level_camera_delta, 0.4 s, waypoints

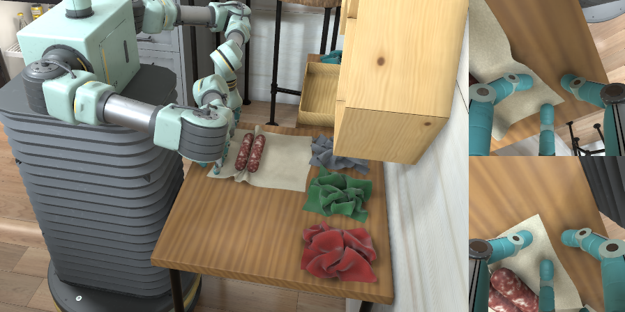R -58 829 1022, 0 100 0, -31 0 95, 38, tips 0 -27 146, 24 14 146, -23 13 147. L -22 829 1199, 0 100 0, -98 0 21, 38, tips 0 27 147, 23 -13 147, -23 -13 147. Base. Camera 846, 0 62 79, 100 0 0

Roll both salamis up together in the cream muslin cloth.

R500505502500500500501t500500500i500500500m499500500 L500505497500500500501t500500500i500500500m500499501 B500500500
